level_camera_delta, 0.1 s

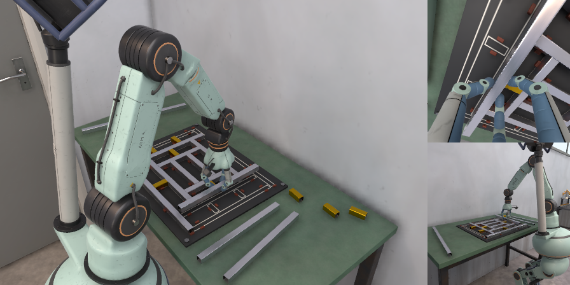R -5 799 942, 0 100 1, -60 0 80, 28, tips 0 -18 147, 20 13 147, -20 13 146. Base. Camera 844, -2 56 83, 100 3 0

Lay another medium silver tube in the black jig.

R500500499501500502485t500511495i499493499m501494499 B500500500
